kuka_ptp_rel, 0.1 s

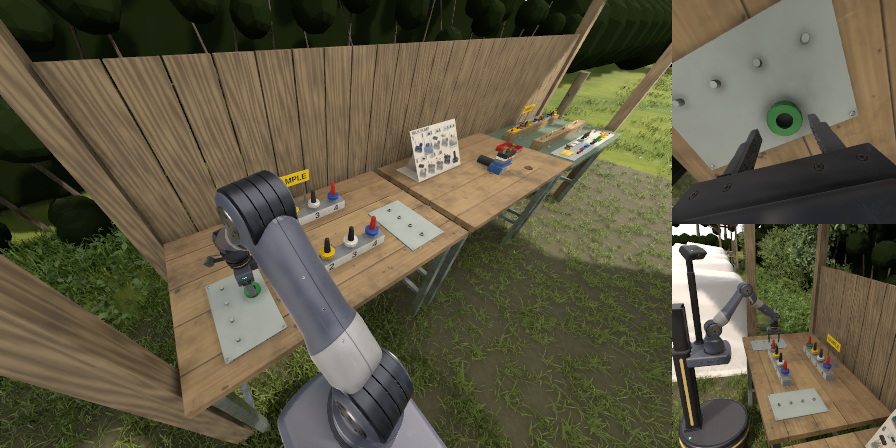R joints -14 48 81 0 51 -70, 540 117 907, 0 0 -100, 99 -12 0, 68. Torso joints 546. Base. Camera 12 108 1579, 62 -41 -67, -55 -84 0

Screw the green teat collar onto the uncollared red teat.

PTP_REL {A1 -0.01, A2 0.07, A3 -0.21, A4 -0.16, A5 0.30, A6 0.19}
